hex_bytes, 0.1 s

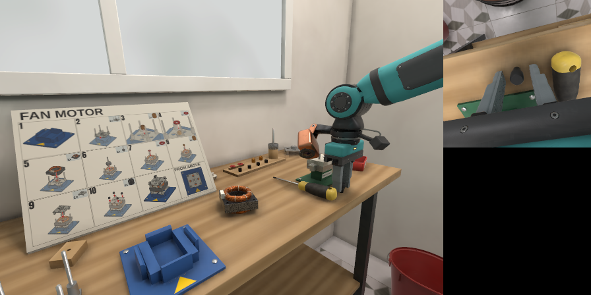R 317 240 516, 0 100 0, -83 0 -56, 36. Camera 262, -1 22 97, 100 5 0

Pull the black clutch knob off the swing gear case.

8008067E8800800800AD0
